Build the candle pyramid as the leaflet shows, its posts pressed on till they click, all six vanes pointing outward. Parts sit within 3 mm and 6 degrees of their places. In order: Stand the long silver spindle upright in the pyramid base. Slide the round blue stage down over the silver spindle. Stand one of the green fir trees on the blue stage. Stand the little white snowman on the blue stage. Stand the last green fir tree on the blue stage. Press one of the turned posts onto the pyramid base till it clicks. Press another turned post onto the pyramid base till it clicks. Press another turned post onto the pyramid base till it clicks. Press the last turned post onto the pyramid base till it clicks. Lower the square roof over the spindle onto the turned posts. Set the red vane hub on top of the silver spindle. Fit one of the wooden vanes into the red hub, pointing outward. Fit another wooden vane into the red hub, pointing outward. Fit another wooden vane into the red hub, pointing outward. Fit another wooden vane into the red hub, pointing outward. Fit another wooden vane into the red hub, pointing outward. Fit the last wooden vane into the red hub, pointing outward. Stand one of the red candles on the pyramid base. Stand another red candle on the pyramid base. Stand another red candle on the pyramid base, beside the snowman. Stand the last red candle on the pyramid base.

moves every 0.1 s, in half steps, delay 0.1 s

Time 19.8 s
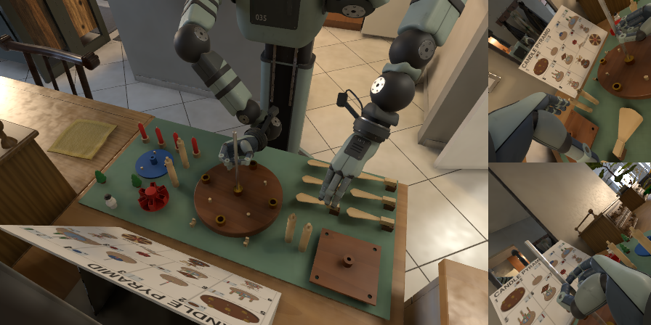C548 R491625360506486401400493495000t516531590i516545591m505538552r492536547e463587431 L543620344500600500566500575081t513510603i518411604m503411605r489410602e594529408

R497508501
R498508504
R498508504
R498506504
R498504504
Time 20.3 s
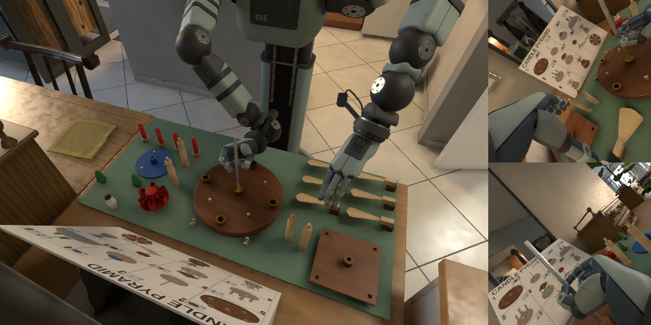C548 R490628360506486401400494495000t515531590i516545591m505538552r492536547e464589431 L543620344500600500566500575081t513510603i518411604m503411605r489410602e594529408

hold
R499498502
hold
hold
hold
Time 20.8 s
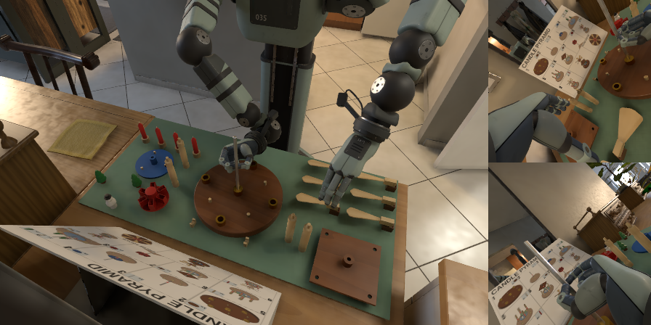C548 R490628360506486401400494495000t515531590i516545591m505538552r492536547e464589431 L543620344500600500566500575081t513510603i518411604m503411605r489410602e594529408

hold
hold
Rt500505498i502494496
R498496504t501500500i500499500
Rt500499500i500501500
R499496502
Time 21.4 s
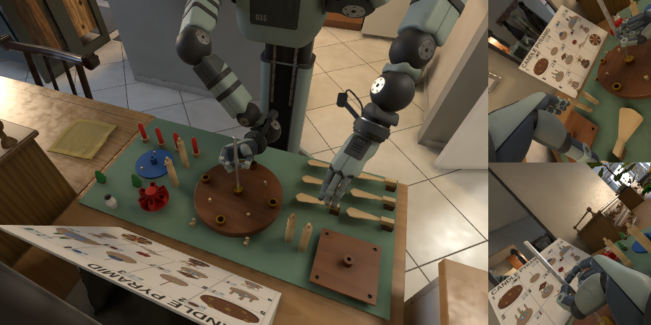C548 R490628360506486401400494495000t516529591i516545592m505538552r492536547e464589431 L543620344500600500566500575081t513510603i518411604m503411605r489410602e594529408

Rt500499499i500501499
Ri500502500
Rt500495500i499505500
R499498506t499492501i498510500m500499504r500499504
R497494526t498492501i498510500m500498506
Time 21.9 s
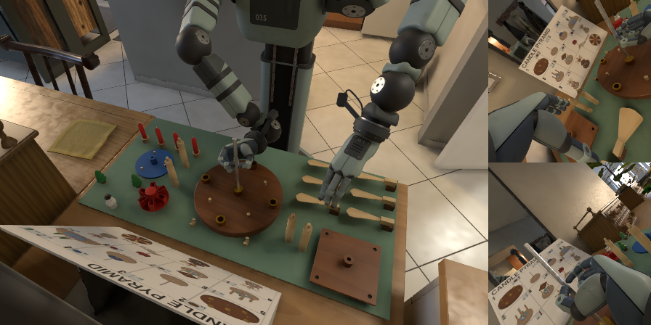C548 R491628360506486401400494495006t515525590i515551592m505538553r492535548e464588431 L543620344500600500566500575081t513510603i518411604m503411605r489410602e594529408

R496490546t499495500m500500506r500500505
R497488548t499499500m500500505r500499505
R497490539m500500504
R497494523m500499503
Rr500500501
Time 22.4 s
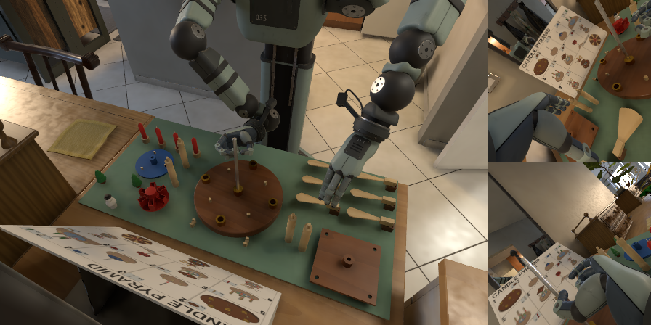C548 R490626370506486401400494495013t514521591i514558592m505537561r492534555e461585430 L543620344500600500566500575081t513510603i518411604m503411605r489410602e594529408

Rm500500501
hold
hold
Rt501498503i500503505m500500504
Rt501490510i501513512m499502518
Rt501477514i503524513m499519536
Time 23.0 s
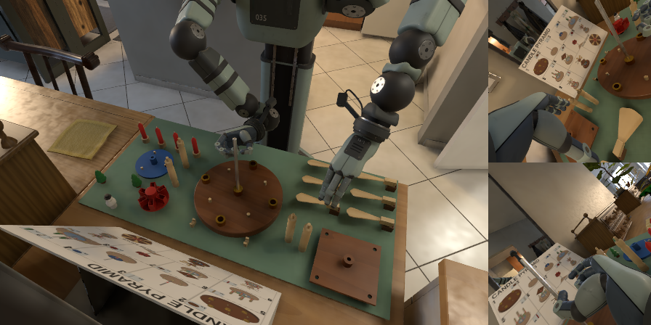C548 R490626370506486401400494495018t515519595i514562598m505536568r492534555e461585430 L543620344500600500566500575081t513510603i518411604m503411605r489410602e594529408

Rt500476510i505526507m500546538
Rt499479502i504515501m501546524
Rt498489499i503506499m501535507
Rt498493498i502503499m501517499
Rt499497499
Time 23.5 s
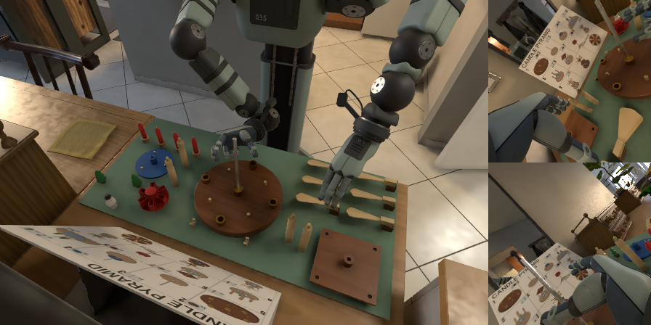C548 R490626370506486401400494495080t513491604i519588605m505587605r492534555e461585430 L543620344500600500566500575081t513510603i518411604m503411605r489410602e594529408

Rm500503500
hold
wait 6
R478492502510496503500t500503501i500497501m500496500
R452484501521490507500t500507501i500495501m500498500
R422476501533484511500t500510501i500492501m500495500
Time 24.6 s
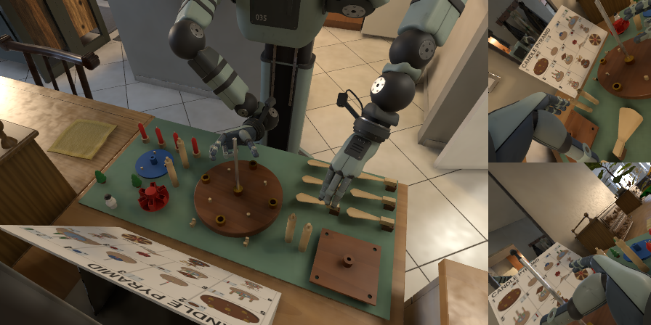C548 R487625370508492401401492493080t513491603i520588605m505588605r492534555e454580431 L543620344500600500566500575081t513510603i518411604m503411605r489410602e594529408

R403472502542482516500t500509501i500492500m500494500
R398470504546480516500t500507500i500492500m500491500
R400474505546478516500t500507500i500491500m500489500
R404488514546478516500t500509500i500490500m500489500
R410506524548478517500i500494500m500489500
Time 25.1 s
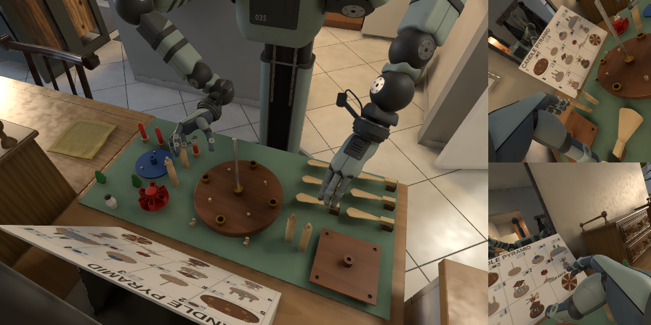C548 R461620370523534409405486471059t513504604i520574605m505576605r492534555e419566451 L543620344500600500566500575081t513510603i518411604m503411605r489410602e595529408

R409526537548478517500t500506500i500495500m500490500
R413544548548480517500t500505500i500495500m500495500
R422556556548480517500t500504500i500495500m500495500
R429562555548480517500t500504500i500495500m500495500
R434560551544482515500t500504500i500495500
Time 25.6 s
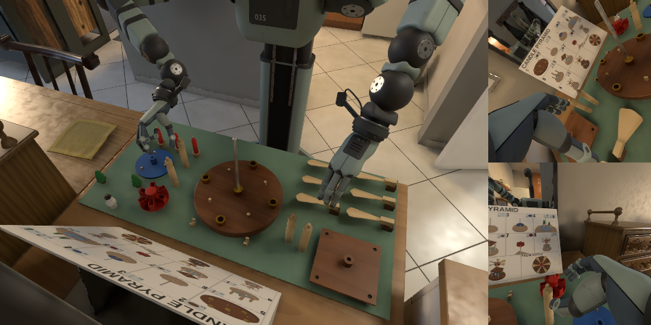C548 R439632383530574440416491447040t513512604i520565605m505565605r492534555e403568475 L542620344500600500566500575081t513510603i518411604m503411605r489410602e595529408

R443554547539484512500t500504500
R463542530523490508500t500501500i501500500m501500500
R482530513512494504500t500505499i500498499m500497499
R496518507t500501500i500499500m500499500
R501504503t500502500
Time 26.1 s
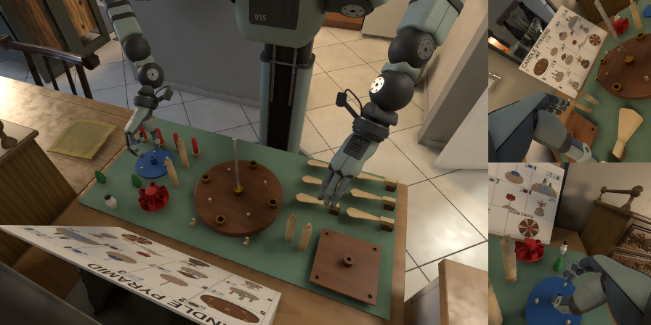C548 R428645392529588463422500437031t513517604i520561605m505560605r492534555e402568478 L542620344500600500566500575081t513510603i518411604m503411605r489410602e594529408

Rt500508499i499496500m500496499r500500499
Rt500501500i500499500m500499500r500500501
Rt500499500i500501500m500501500
Rm500503501r500500501
R502498501
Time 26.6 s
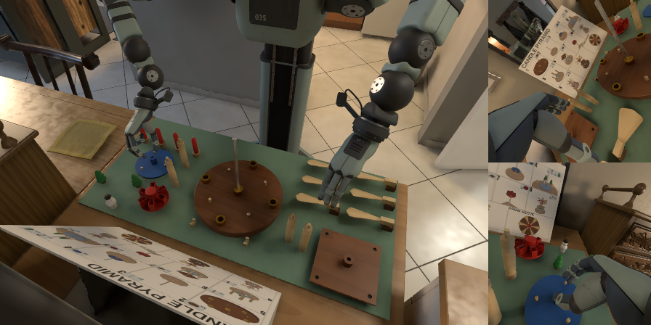C548 R428645392529588463422500437028t513519604i520560605m505559605r492534556e402568478 L543620344500600500566500575081t513510603i518411604m503411605r489410602e594529408

R503498499
hold
hold
hold
R501516503
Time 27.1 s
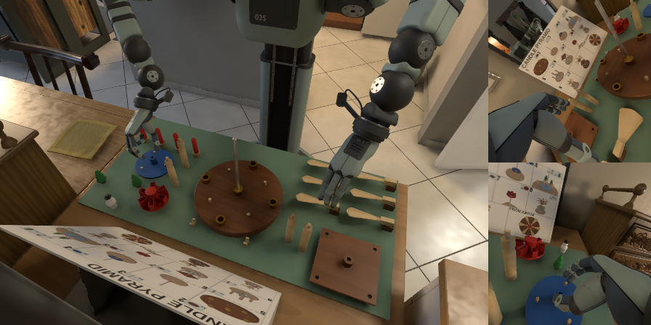C548 R428645392529588463422499437030t513518604i520561605m505561605r492534556e402568478 L543620344500600500566500575081t513510603i518411604m503411605r489410602e594529408

R500532504502502501500t500501500i500499500m500498500
R500536504t500504500i500496500m500495500
R501530503m500495500
R501516503t500504500i500496500m500495500
Rt500503500i500496500m500495500
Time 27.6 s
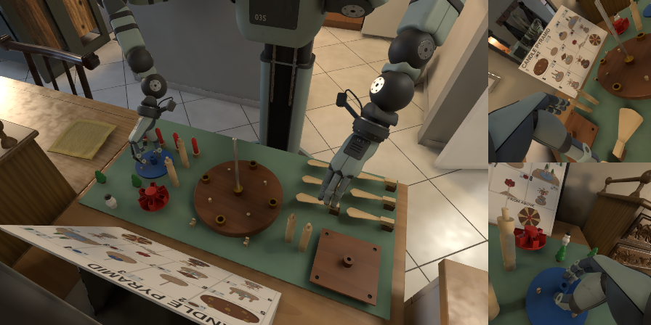C548 R428653392529589464422500438022t513522604i520557605m505556605r492534556e403571476 L543620344500600500566500575081t513510603i518411604m503411605r489410602e594529408

Rt500503500i500496500m500495500
R501500503t500503500i500496500m500495500
R501500503502500501500t500503500i500496500m500495500
Rt500503500i500496500m500494500
Rt499498500i500495500m500499499
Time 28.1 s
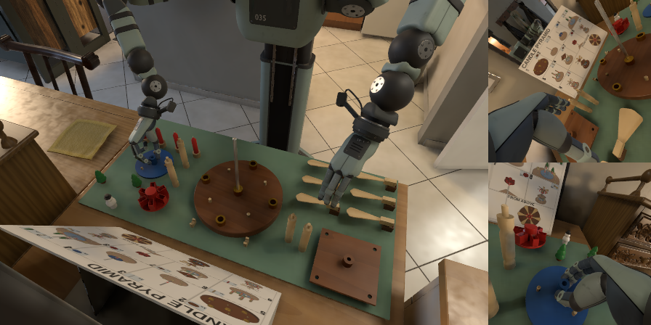C548 R428653392528589464422500438013t513524605i520551605m505549606r492534556e403571475 L543620344500600500566500575081t513510603i518411604m503411605r489410602e594529408

Ri500495500
Rt500503500i500499500m500497499
Rt501510498i499499499m500495499r500500498
hold
Ri499498499r500500497
Rt501509498m499495498
R500496500r500500498
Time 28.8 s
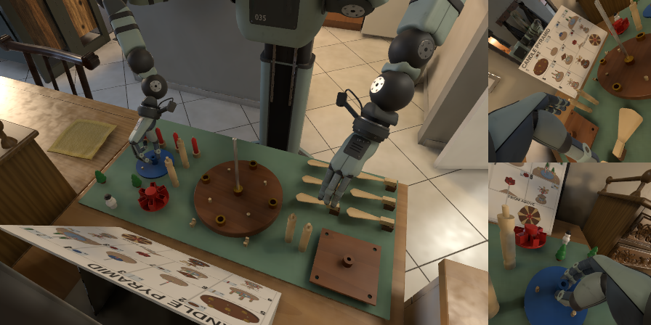C548 R428653392528589464422500438012t513525605i519550605m506548606r492534553e403571475 L543620344500600500566500575081t513510603i518411604m503411605r489410602e594529408

R499476502r500500498
R502452501
R507428495500494500500i500497499m500494497r500500498
R514410487499486502500
R524402477499476502500r500500498
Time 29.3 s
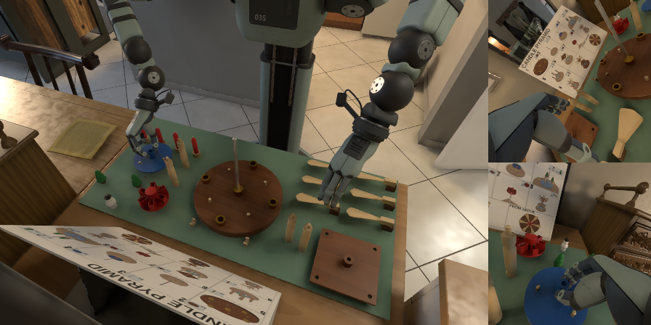C548 R429641391529589465424500435011t513525605i520550605m505548606r492534551e403564478 L542620344500600500566500575081t513510603i518411604m503411605r489410602e594529408

R533398463502468501500t500508498r500501498e508460493
R538394455502462501500
R538396455501462503500
R540394456501462503500
R541398458499460502500r500501499
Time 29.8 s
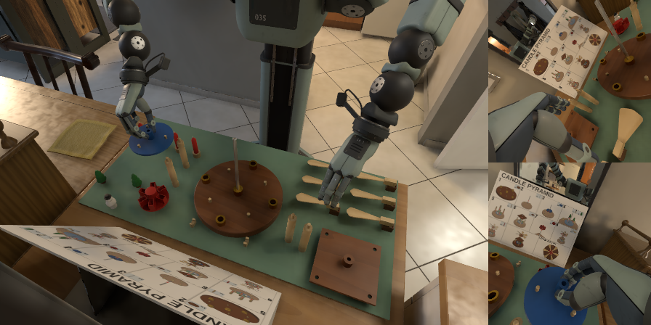C548 R438614380537590477448499414011t513525605i520550605m505548606r492535548e407551474 L542620344500600500566500575081t513510603i518411604m503411605r489410602e594529408

R551408455499456502500
R563422450501452503500
R579446447502450501500
R590470446502448501500
R596488449501446503500
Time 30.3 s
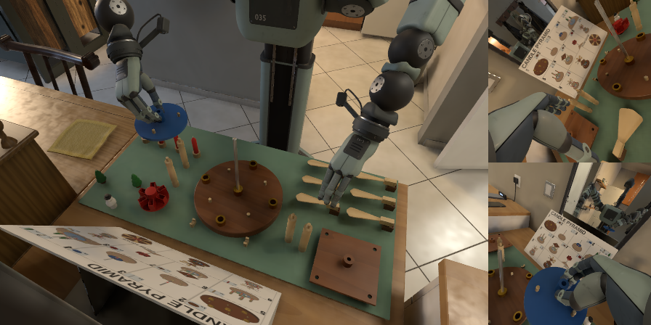C548 R456593367542591496490500400011t513525605i520550605m505548606r492536548e420542459 L543620344501600500566500575081t513510603i518411604m503411605r489410602e594529408

R596496452499446502500
R597500459499446502500
R596500470501446503500
R589502496502450501500
R575502520500458500500t500509497m499493496
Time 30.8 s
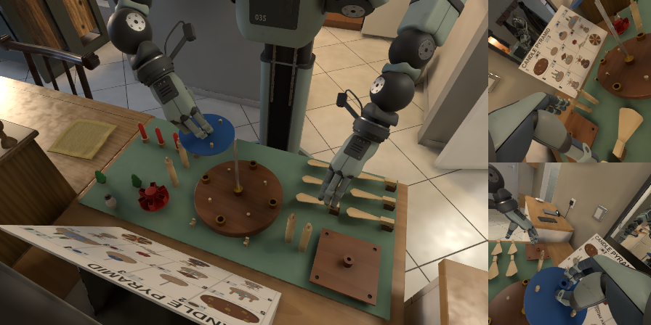C548 R482593356536592518541501409011t513525605i520550605m505548606r492536548e443544440 L543620344500600500566500575081t513510603i518411604m503411605r489410602e595529408

R546510525500472500500t500508498m499493497
R518520517500488500500
R502518508m500494497
R500506504498500499500
hold
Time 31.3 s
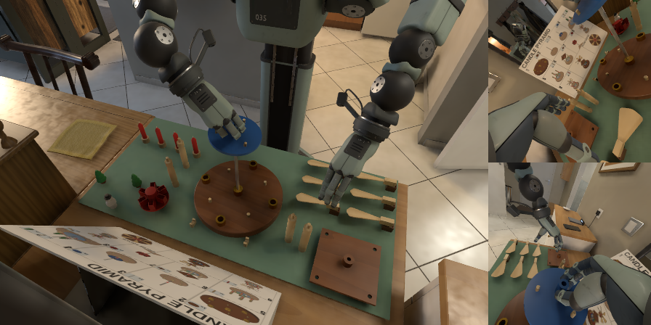C548 R491597359532592524556501417011t513525605i520550605m505547606r492536548e445545438 L543620344500600500566500575081t513510603i518411604m503411605r489410602e594529408

R500498504500500500500
hold
hold
R496498503499500497500
R496498503498498495500
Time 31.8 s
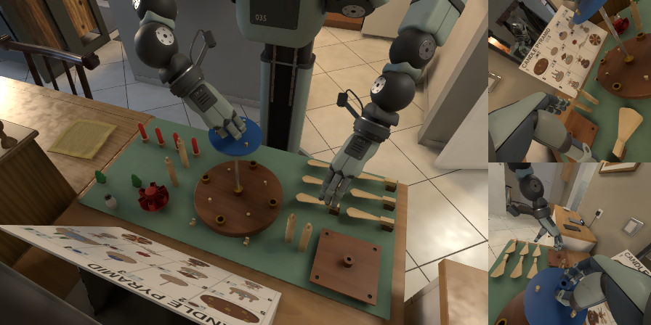C548 R491596359533592524557501418011t513525605i520550605m505547606r492536548e445545438 L543620344500600500566500575081t513510603i518411604m503411605r489410602e595529408

R495498504497498494500
R494498503498498492500
R494498503496496491500
R496498503496496491500
R498500504498498492500
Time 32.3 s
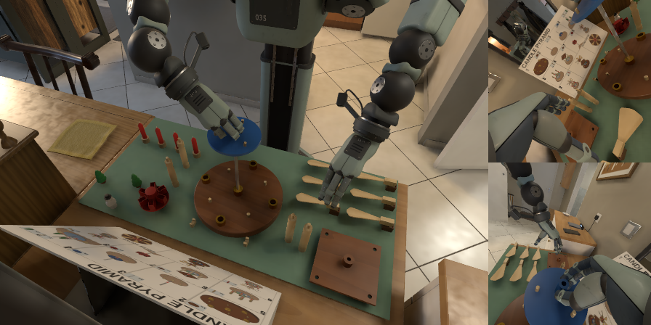C548 R490596359538590522559495419011t513525605i520550605m505547606r492536548e442548439 L543620344500600500566500575081t513510603i518411604m503411605r489410602e595529408

R498500504
R497504505499498497500
R498506504
R498508504
R500508504
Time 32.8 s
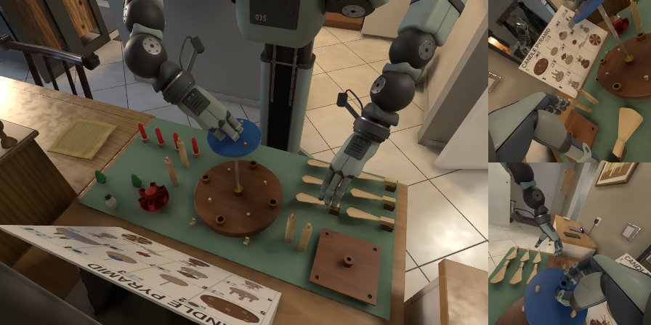C548 R490598359541588522560492420011t513525605i520550605m505547606r492536548e441550438 L543620344500600500566500575081t513510603i518411604m503411605r489410602e595529408

R500508504
R498508504
hold
hold
hold
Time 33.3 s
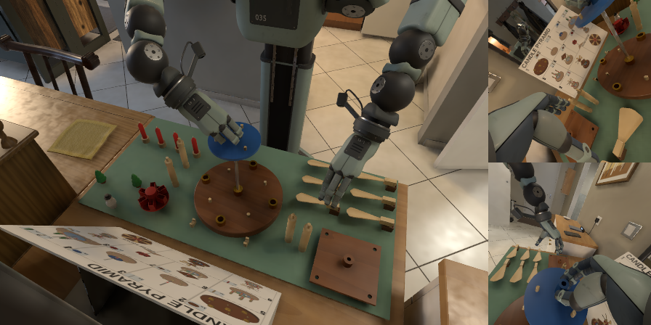C548 R490600359541588522560492420011t513525605i520550605m505547606r492536548e441551438 L543620344500600500566500575081t513510603i518411604m503411605r489410602e595529408

hold
hold
R498498508
hold
R497498505
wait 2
R500520504
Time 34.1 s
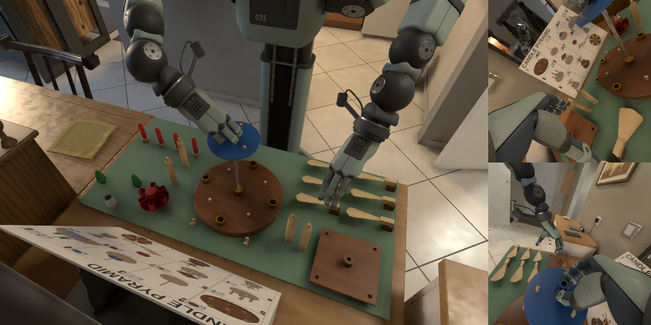C548 R489600359541588522560492420011t513525605i520550605m505547606r492536548e440551439 L543620344500600500566500575081t513510603i518411604m503411605r489410602e595529408

R500542504500502500500
R498558504
R498564504e501544489
R499568506e499548490
R499568506
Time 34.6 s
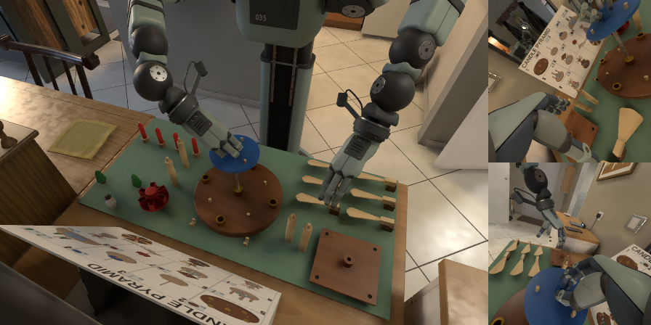C548 R490614359541588522559492420011t513525605i520550605m505547606r492536548e439560437 L543620344500600500566500575081t513510603i518411604m503411605r489410602e595529408

R500568504
R500566504500502500500
R500566504
R499568506
R498560504
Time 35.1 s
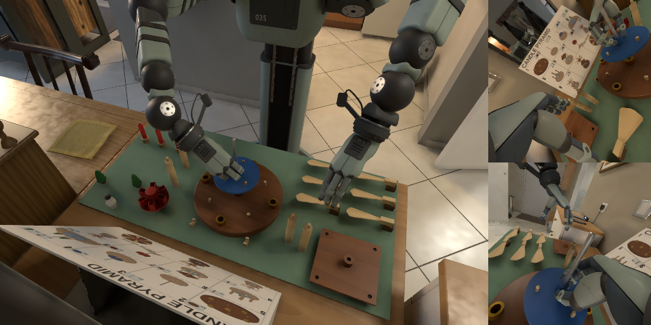C548 R490633360541588522558493419011t513525605i520550605m505547606r492536548e440571435 L543620344500600500566500575081t513510603i518411604m503411605r489410602e595529408

R498550504
R498536504
R498520504
R498506504
hold
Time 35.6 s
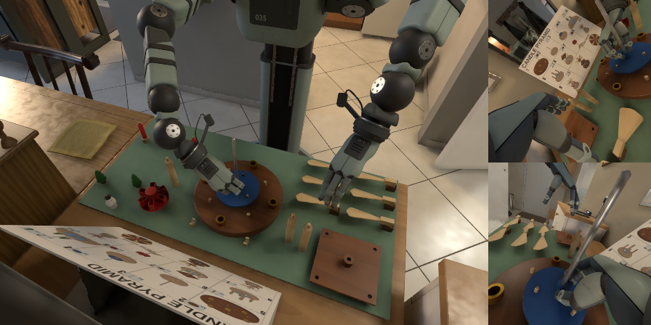C548 R490643360541588522558492419010t513525605i520550605m505546605r492536548e442576435 L543620344500600500566500575081t513510603i518411604m503411605r489410602e595529408

Rt500509498
Rt500510497i499496499m500494497
R500500504t500508498i499497499m500495498
Rt500502499i500499499m500498499
R500498504t500499500i500501500m500501500
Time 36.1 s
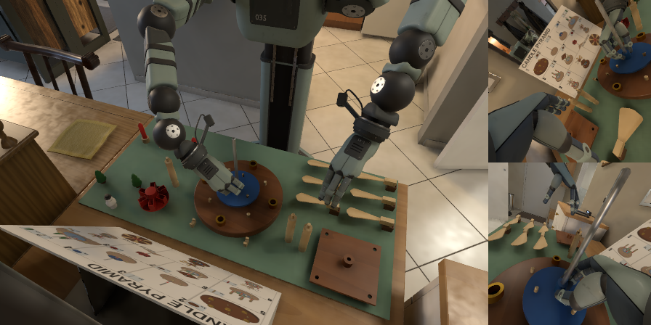C548 R489643360541588522558492419011t513525604i520551605m505546605r492536548e442576435 L543620344500600500566500575081t513510603i518411604m503411605r489410602e595529408

hold
Rt500499500i500501500m500502500
Rt500499500i500501500
Rt500497500i500503500m500503500
Rt500494500i500507500m500509500r500499502
R496496503i500507500m500511501r500499504
R479490493t500497500r500499504
R459484483r500499505
